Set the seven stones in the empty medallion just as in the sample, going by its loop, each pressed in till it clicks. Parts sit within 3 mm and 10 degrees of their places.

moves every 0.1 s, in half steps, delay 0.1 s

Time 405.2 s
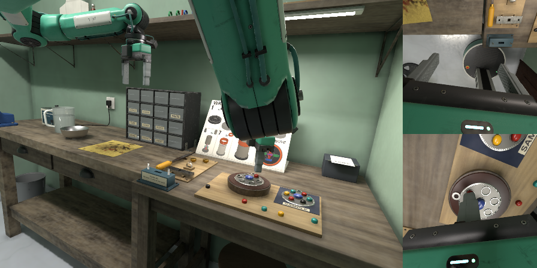C512 R551565421500600500502500400000e521504332 L442501448500600499577500437110e350459453

R499516498
R499524498
R501528497500500500500
R501530494
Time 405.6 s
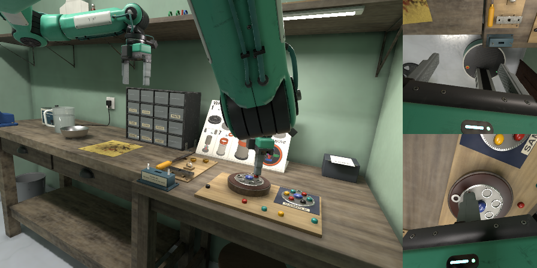C512 R551568421500600501502501400000e520503333 L442501448500600499577500437110e350459453

R501530494
hold
hold
hold
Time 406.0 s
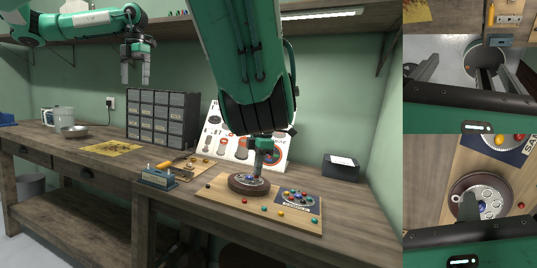C512 R551568421500600501502501400000e521503334 L441501448500600499577500437110e350459453

R501506494
R503484491500500500525
R514476467
R527478439
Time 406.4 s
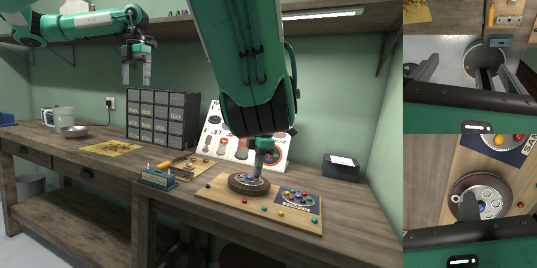C512 R552566420500600500502500400012e521505330 L442502449500600499577500437110e350459453

R537488415500498500500
R543494409500496500500
R546500410500494500500e529510425
R547502411
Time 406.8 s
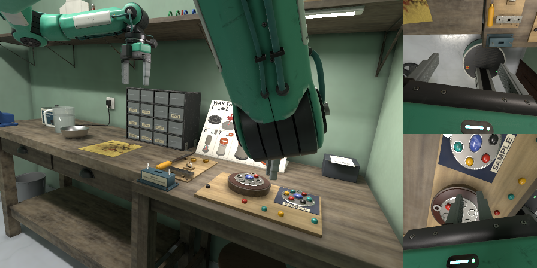C512 R560564403500600500504500400025e526509314 L442501448500600499577500437110e350459453

R547502409500496500500
R544504408500494500500
R544512411
R541524417498496501500
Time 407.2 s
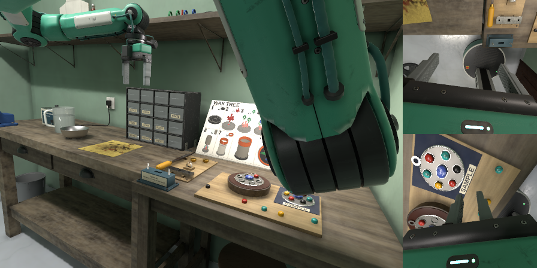C512 R570565383500600501508501400025e530511297 L442501448500600499577500437110e350459453

R531534438498496501500
R519538461500496500500
R508524483
hold
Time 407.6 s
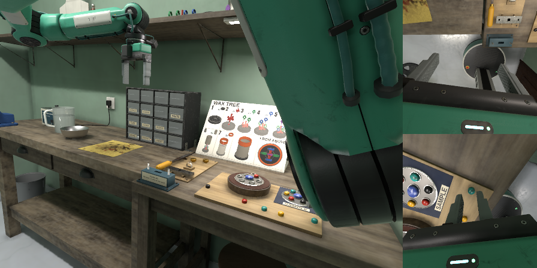C512 R576572372500600500510500401025e531511290 L442501448500600499577500437110e350459453

hold
hold
hold
hold
hold
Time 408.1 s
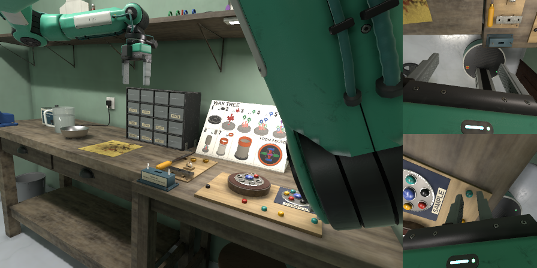C512 R576573372500600500510500401025e531511290 L442501448500600499577500437110e350459453

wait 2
R500510500
R501520502
R500522500
R499518498
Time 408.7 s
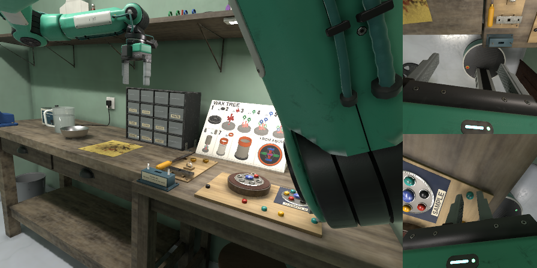C512 R577576372500600500510500401025e531511292 L442501448500600499577500437110e350459453

hold
R499502498
R499500498500500500475
R499498498
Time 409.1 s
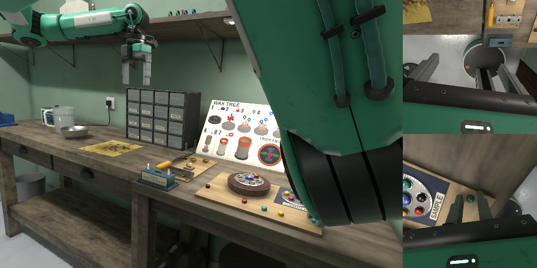C512 R577578372500600500510500401025e530511292 L442501448500600499577500437110e350459453

hold
hold
hold
hold
R497478502
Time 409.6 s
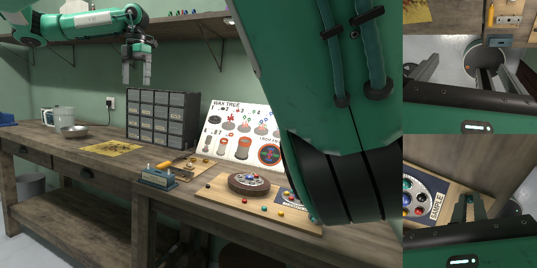C512 R577578372500600500510500401013e530511292 L442501448500600499577500437110e350459453

R491456511
R478444532
R463446553
R454462572
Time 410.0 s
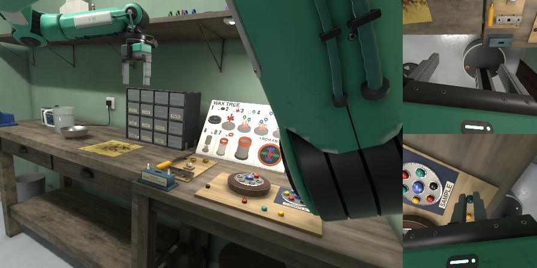C512 R572567379500600500510500401013e530511296 L442501448500600499577500437110e350459453

R449480579e491496566
R448494580
R448498580
R448498580
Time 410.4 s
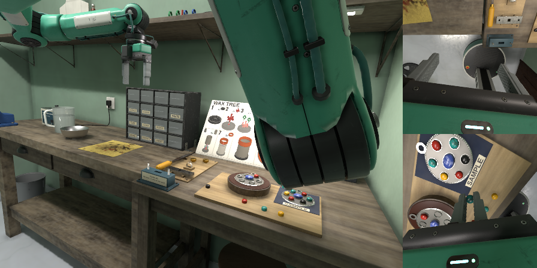C512 R561565397500600500510500401013e527510310 L442501448500600499577500437110e350459453

R450496576
R457498565
R469498547
R485498524
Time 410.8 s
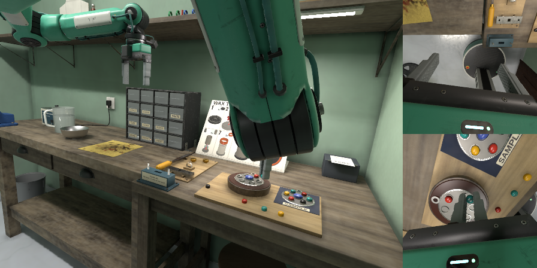C512 R552565412500600500510500401013e522508323 L442501448500600499577500437110e350459453

hold
hold
hold
hold
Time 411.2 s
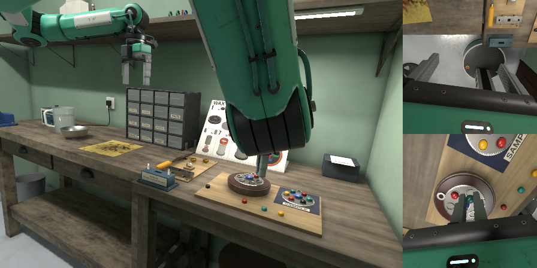C512 R551565413500600500510500401013e522508324 L442501448500600499577500436110e350459453

hold
hold
R499498496
hold
hold
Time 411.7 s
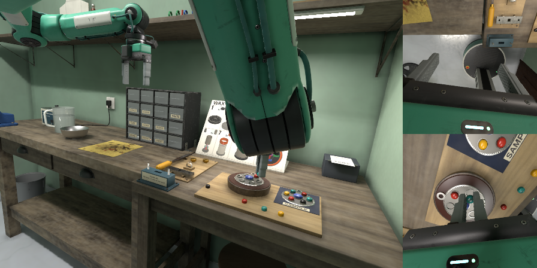C512 R551565413500600500510500401013e522508324 L442501448500600499577500437110e350459453

hold
R501510497
R501520497
R501520497
R501516497
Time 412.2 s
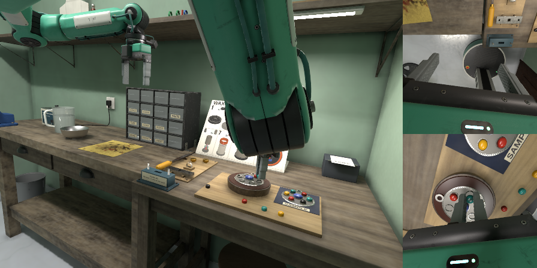C512 R551568413500600500510500401013e521508324 L442501448500600499577500437110e350459453

hold
R501502497
hold
hold
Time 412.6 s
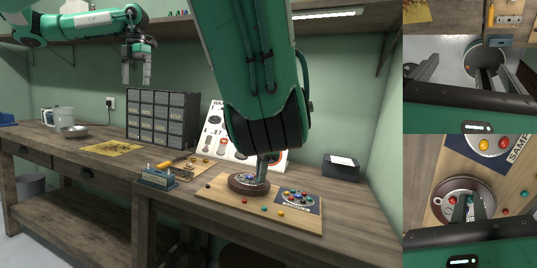C512 R551570413500600500510500401013e521508325 L442501448500600499577500437110e350459453

R501500497500500500510
R501500497500500500506
hold
hold
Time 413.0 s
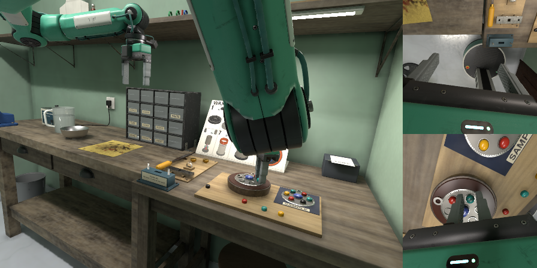C512 R551570413500600500510500401019e521508325 L442501448500600499577500437110e350459453

R498494497
R499480496
R501468497
R501474497
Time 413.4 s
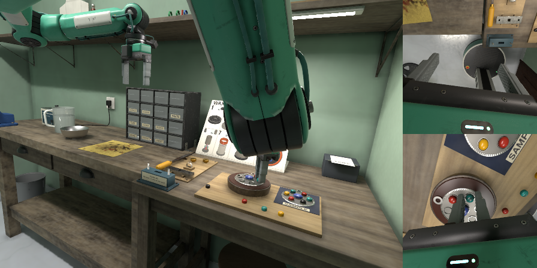C512 R551567412500600500510500401019e522508324 L442501448500600499577500437110e350459453

hold
R501498497
R501500497500500500481
hold
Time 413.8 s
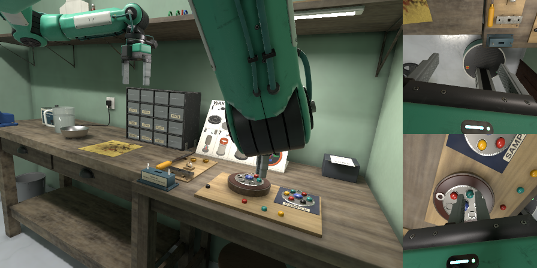C512 R551565413500600500510500401019e522508324 L442501448500600499577500437110e350459453

hold
hold
R501500497
R501510497
